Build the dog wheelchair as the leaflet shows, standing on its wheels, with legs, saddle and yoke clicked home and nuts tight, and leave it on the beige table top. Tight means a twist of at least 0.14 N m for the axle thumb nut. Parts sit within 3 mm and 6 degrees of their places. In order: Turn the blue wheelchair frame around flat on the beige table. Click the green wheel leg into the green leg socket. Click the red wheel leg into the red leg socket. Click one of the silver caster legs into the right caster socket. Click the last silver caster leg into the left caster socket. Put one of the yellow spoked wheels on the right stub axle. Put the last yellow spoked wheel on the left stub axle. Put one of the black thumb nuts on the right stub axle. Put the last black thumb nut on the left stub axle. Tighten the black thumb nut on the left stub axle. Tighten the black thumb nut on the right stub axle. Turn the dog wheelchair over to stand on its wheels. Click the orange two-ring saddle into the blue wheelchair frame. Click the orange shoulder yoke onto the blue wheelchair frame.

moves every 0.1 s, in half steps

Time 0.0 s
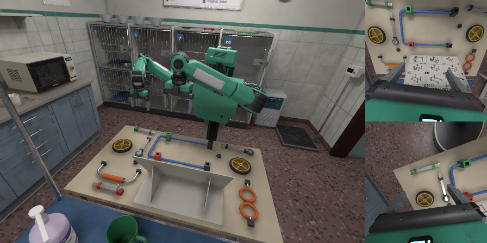C531 R435633507500600501593500463110e427573600 L498590428500600501593500462110e584571424

R503498502 L503498502
R502494501 L503496502
R502486501e498492496 L504486501e497490500
R503476502e497478498 L504476501e497478500
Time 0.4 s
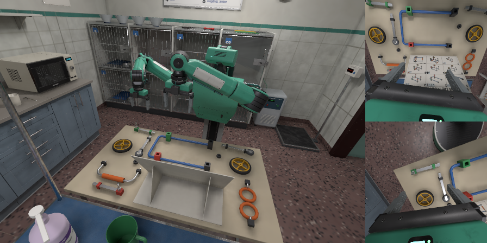C531 R435631507501600501593500463110e427572600 L498589428500600501593500462110e584570424

R504466501e497468498 L504466501e497468500
R504458501e498464496 L503458502e496462502
R502448501e498460496 L503448502e494456505
R502448501e498460499 L503448502e495456504
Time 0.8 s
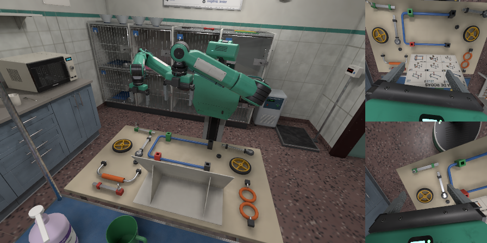C531 R435621507501600501593500463110e427564600 L498579428500600501593500462110e584562424

R503454502e497460498 L503454502e496458502
R503456502e497460498 L503456500e496458502
R503454502e498460496 L503456500e496458502
R503458502e498460496 L503458502e497460500
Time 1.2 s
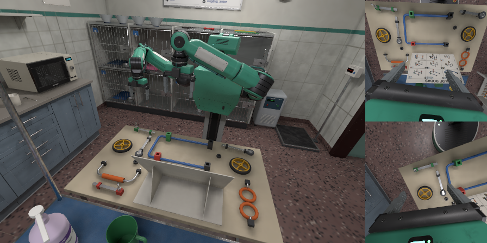C531 R435612507501600501593500463110e427555600 L498570427500600501593500462110e584552425

R502458501e498460496 L503458502e497460500
R502456501e498460496 L504456501e496460502
R504456501e498462496 L504458501e496462502
R504460501e497464498 L503460502e497464500
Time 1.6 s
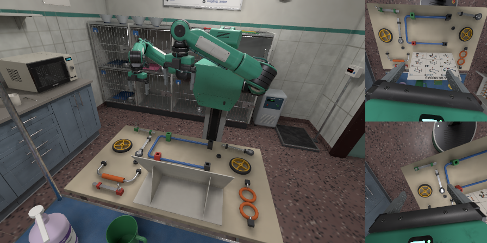C531 R435603507501600501593500463110e427546600 L498561428500600501593500462110e584543425

R503460502e497464498 L503460502e497462500
R503458502e497462498 L503458502e496460502
R503456502e497462498 L504456501e496460502
R503458502e498462496 L504458501e497462500
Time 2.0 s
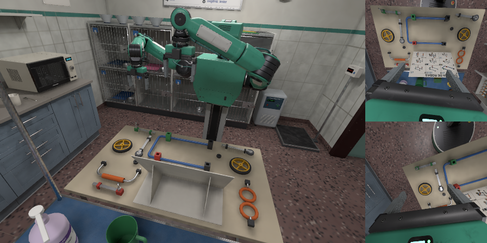C531 R435594507501600501593500463110e427537600 L498552428500600501593500462110e584535425

R502458501e498462496 L503460502e497462500
R502460501e498462496 L503460502e497462500
R503458502e498462496 L503458502e496460502
R503458502e497462498 L504458501e496462502
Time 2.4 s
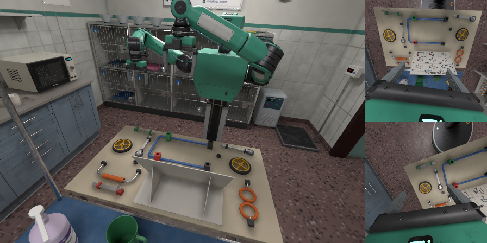C531 R435586507501600501593500463110e427529600 L498544428500600501593500462110e584526425

R504462501e495464496 L504464501e497464500
R504472501e495466496 L504474501e498470496
R503486502 L503486502
L503494502
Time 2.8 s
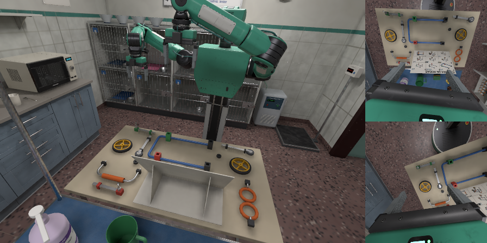C531 R435582507501600501593500463110e427522600 L498540428500600501593500462110e584520424

hold
hold
hold
R504496501
B500498501
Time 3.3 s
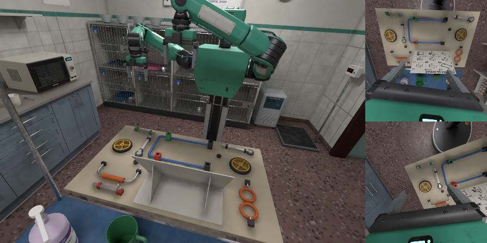C531 R435581507500600501593500463110e427522600 L498539428500600501593500462110e584520424

B501490503
B503479507
B505469510
B507460513
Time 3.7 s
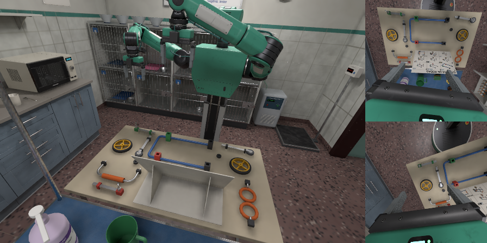C531 R429581506500600501594500465110e418522599 L494539428500600501593500464110e579520426

B508452515
B509447518
B510443519
B510441519
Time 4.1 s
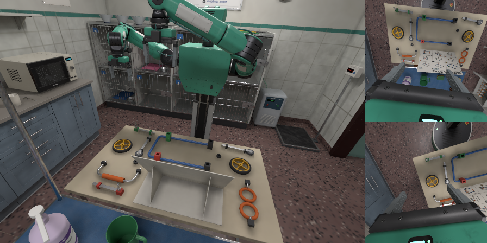C531 R408581504501600501595500469110e393522595 L477539429500600501595500469110e563520431

B509442519
B509445518
B508450516
B507456514
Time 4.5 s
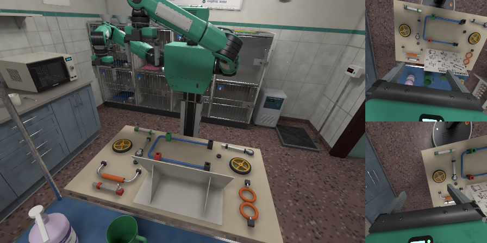C531 R387582500501600501597500475110e367522591 L459539429501600501597500474110e546520436

B506465512
B504474509
B502485505
hold
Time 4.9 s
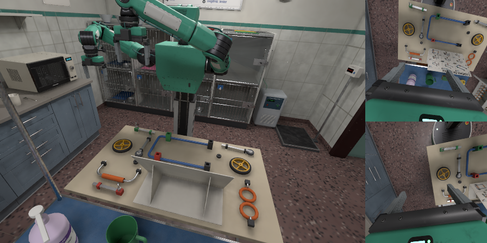C531 R377582497501600501597500477110e355522588 L451539428501600501597500477110e538520437

hold
hold
hold
hold
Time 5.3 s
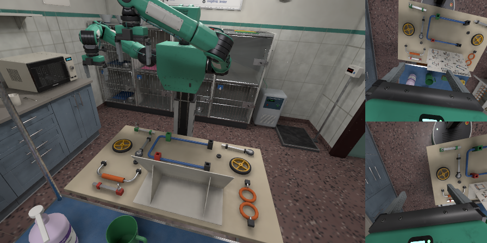C531 R378581497500600501597500477110e355522588 L452539428500600501597500477110e537520438

hold
hold
hold
L506498502
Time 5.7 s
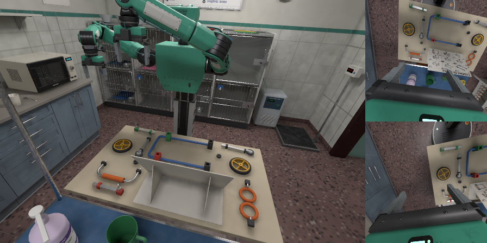C531 R377581498500600501597500477110e355522588 L451539428500600501597500477110e537520438

R503500502
R500504500498504499500
R498510496498508496500e490520493
R498516493499514494500e484532491
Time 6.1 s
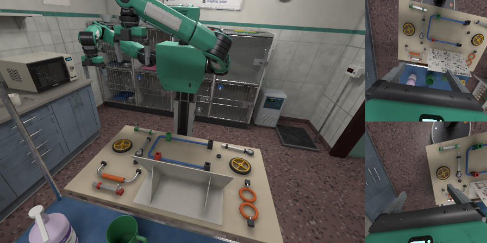C531 R377583497502600500597498474110e354523588 L451539428500600501597500477110e537520438

R498522489499518494500e481540486
R498530486499522492500e481546486
R500538483498526489500e479554484
R504546478498530489500e477564478
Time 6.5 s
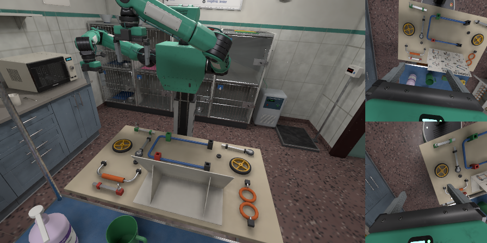C531 R376590493508600499591492459110e350533585 L451539428500600501597500477110e537520438

R507552473500532487500e476574472
R512560467501534486500e477580463
R519566462504536485500e478586456
R527570457506538485500
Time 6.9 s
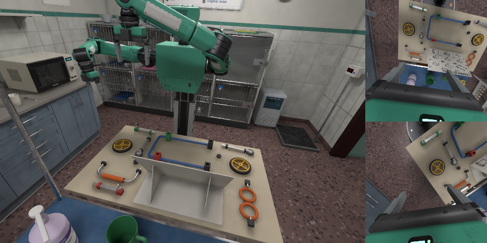C531 R378603486518598497576484437110e346549579 L451539428500600501597500477110e537520438

R536574452509538484500
R548578449511538486500e490594430
R559578444512538487500e497590420
R570576440513538490500e503586415
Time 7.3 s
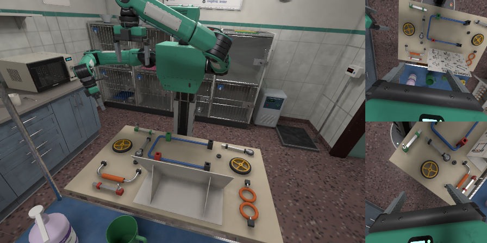C531 R388619475528596499553483417110e344568565 L451539428500600501597500477110e537520438

R580578440516536492500e509580407
R589574441518534493500e517574400
R597570440518532496500e524568393
R605566443517530500500e531560391
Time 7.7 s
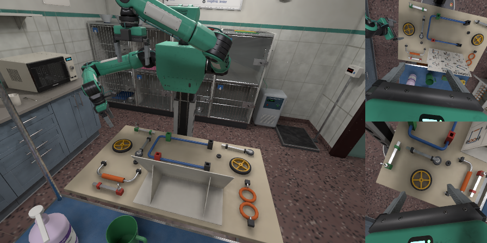C531 R406636461533594504530493405110e347584543 L451539428500600501597500477110e537520438

R609560447516526505500e538550389
R613554452514524508500e545542389
R612548456513524510500e550530390
R610544462510524513500e554524393
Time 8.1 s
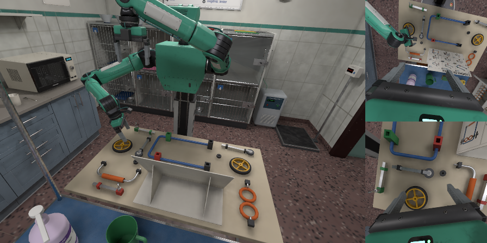C531 R430648450529595509511506401110e356593519 L451539428500600501597500477110e537520438

R607538467506522515500e558516399
R600532472504518515500e562508404
R592528476502518517500e561500411
R587526480500516517500e564498418
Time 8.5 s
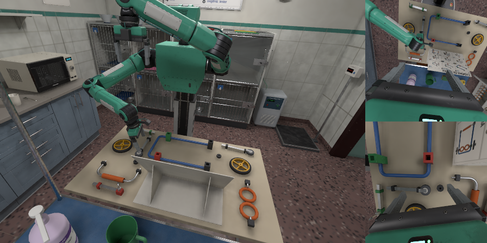C531 R451656444519598510495511401110e369595499 L451539428500600501597500477110e537520438

R578522483498514516500e562494427
R568518486496514515500e559490434
R560514487495512514500e553488442
R552510491493510512500e550488450
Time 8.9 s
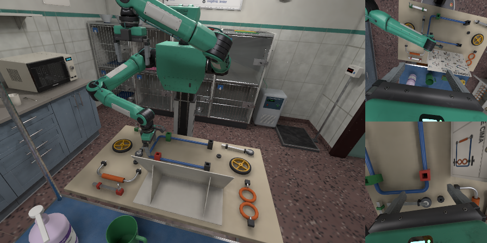C531 R466661440509599506484507402110e382593484 L451539428500600501597500477110e537520438

R543508492493508512500e545488459
R535508493493508510500e539490467
R526506495494506508500e531492475
R520502497496504505500e520494483
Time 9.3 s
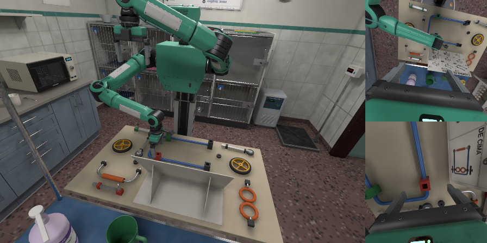C531 R474663439501600501478501402110e390590477 L451539428500600501597500477110e537520438

R512500497498502503500e514494488
hold
R503498502
hold
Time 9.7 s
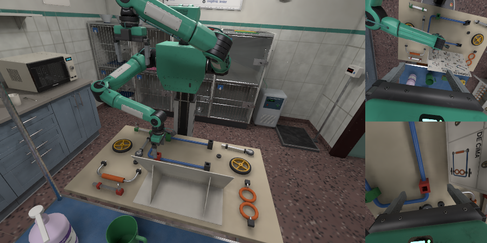C531 R475663438500600500477500403110e391590476 L451539428500600501597500477110e537520438

hold
hold
L503498502
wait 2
R502496504
hold
R502498501
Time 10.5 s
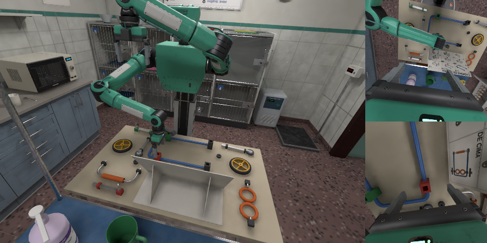C531 R475663438500600500477500403110e391589476 L451539428500600501597500477110e537520438

hold
L511506506e510500497
L532532517e550494490
L555556526500498503500e585484486
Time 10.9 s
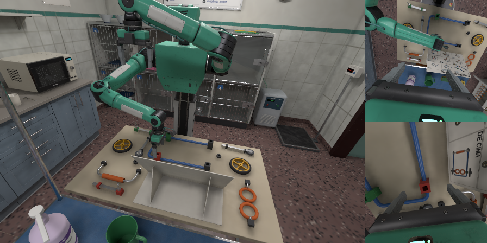C531 R475663438500600500477500403110e391590476 L455544430500600501597500477110e541519437

L575568530502494504500e601484488
L581572532504490505500e601506485
L579574531504484505500
L576574529505480506500
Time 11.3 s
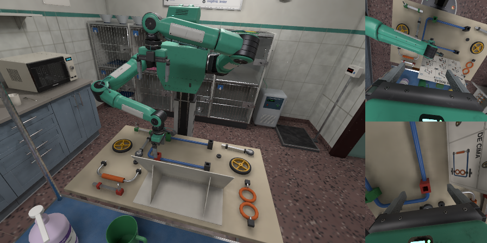C531 R475663438500600500477500403110e391590476 L472560437496600502599504486110e563519434

L577574527507476508500
L577574527507476508491
L577576524505474506500
L573578522505472506490e588544506
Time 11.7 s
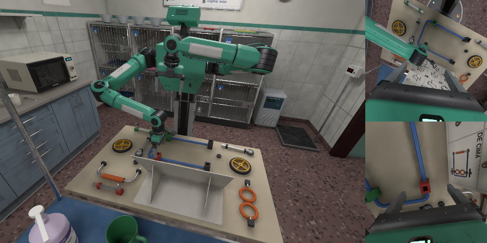C531 R475663438500600500477500403110e391590476 L488577442490599505599510505094e583529432

L568582518508472506500e586548509
L565584516509472504493e579552511
L563586512508470503500e574552515
L560588510506468502493e571552518
